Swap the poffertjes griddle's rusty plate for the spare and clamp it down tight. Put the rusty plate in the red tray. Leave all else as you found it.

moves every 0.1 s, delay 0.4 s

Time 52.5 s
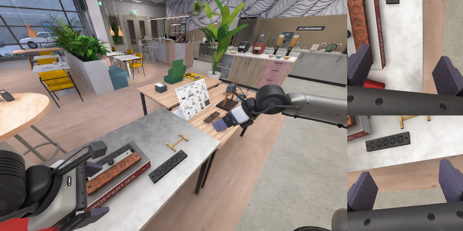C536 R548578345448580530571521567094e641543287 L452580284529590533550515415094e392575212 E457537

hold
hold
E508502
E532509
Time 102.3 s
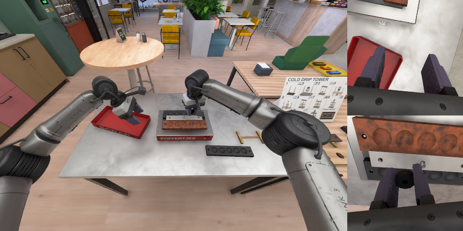C549 R526611349500600500402501480025e582568290 L464603336545589500500500400057e392587278 E500549

R529500494500518499500 L551506515500500500500
R530500495500518500500 L551506516
R531500495500518500500 L550506516
R530500494500518500500 L546505514
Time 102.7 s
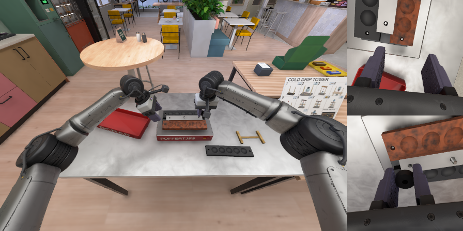C549 R539611347500600500400500506025e593569286 L486606343545589500501500400057e410587287 E500549

R529500494500517500500 L539504511
R529500494500517500500 L527503509
R529501494500518500500 L517503506
R529504494500518500500e520498486 L507501502
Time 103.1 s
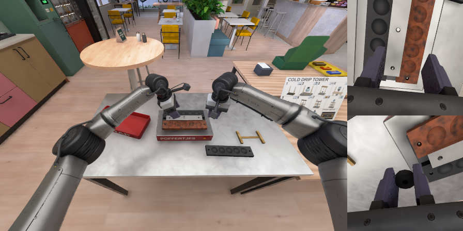C549 R553611344500600500407500536025e603569281 L510609350545589500501499400057e431585292 E500549

R529509494500517500500 L502500500
R528520494500516500500
R525532495500515500500
R516543497500510500500
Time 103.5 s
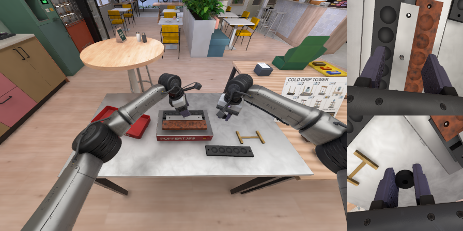C549 R564612342500600500418500557025e612569275 L516610352545589500501500400057e441583293 E500549

R507548499500504500500
R501547500
R499541500500500500500
R500530500
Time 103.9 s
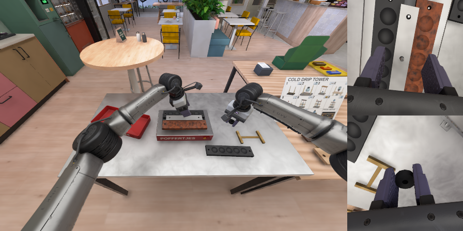C549 R575624340500600500431500573025e618574270 L517609352545589500501500400057e441583293 E500549

R501517500
R500507500
hold
R500500500
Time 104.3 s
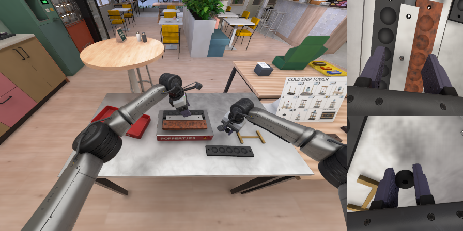C549 R575642339500600500432500573025e617582271 L516609352545589500501500400057e441583293 E500549

hold
L500501500
R500503500 L500506501
R500507500 L500514501
R500509500 L500524500
